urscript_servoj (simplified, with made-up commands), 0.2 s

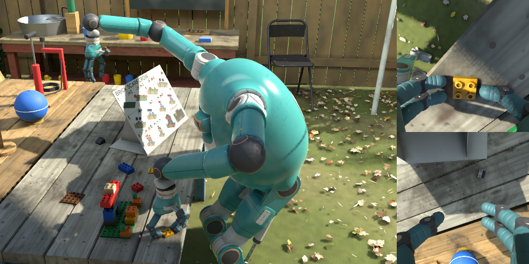R joints 125 92 -85 79 106 -100 -37, 522 -456 280, 1 0 -100, 61 79 1, 54, tips 0 -36 146, 12 35 147, -12 35 146. L joints 71 97 -69 130 -101 65 76, 359 339 3, -1 0 -100, 94 35 0, 42, tips 0 30 129, 12 -29 130, -12 -29 130. Torso joints 388. Base. Camera 542 1441 887, -22 -87 -43, -97 25 0
right: servoj([2.1733, 1.6142, -1.4903, 1.3870, 1.8418, -1.7473, -0.6489])
right: rq_move(146)
right: set_thumb([0.000, -0.036, 0.146])
right: set_index([0.012, 0.035, 0.147])
right: set_middle([-0.012, 0.035, 0.146])
left: servoj([1.2321, 1.6931, -1.2003, 2.2774, -1.7702, 1.1381, 1.3335])
left: rq_move(170)
left: set_thumb([0.000, 0.030, 0.129])
left: set_index([0.012, -0.029, 0.130])
left: set_middle([-0.012, -0.029, 0.130])
set_torso([0.388])
set_base([0.000, 0.000, 0.0000])

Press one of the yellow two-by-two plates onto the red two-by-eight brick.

right: servoj([2.1724, 1.6124, -1.4910, 1.3855, 1.8418, -1.7472, -0.6489])
right: rq_move(147)
left: servoj([1.2218, 1.6820, -1.2051, 2.2692, -1.7861, 1.1306, 1.3365])
left: set_thumb([0.000, 0.031, 0.129])
left: set_index([0.012, -0.029, 0.131])
left: set_middle([-0.012, -0.030, 0.130])
